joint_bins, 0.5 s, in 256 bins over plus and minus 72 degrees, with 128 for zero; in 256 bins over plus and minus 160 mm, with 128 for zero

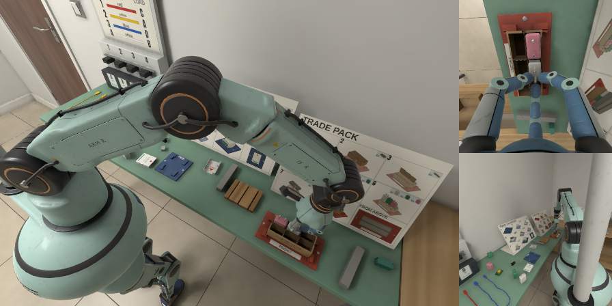R joints 63 55 70 8 58 -35, 287 -542 918, 1 9 -100, 85 -53 -4, 12, tips 0 -14 147, 12 7 147, -12 7 146. Torso joints 322. Base. Camera -69 -494 1537, 59 34 -73, 52 -86 2

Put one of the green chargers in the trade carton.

128 126 128 128 130 128 22 128 128 128 128 128 128 128 128 128 128 128 128 128
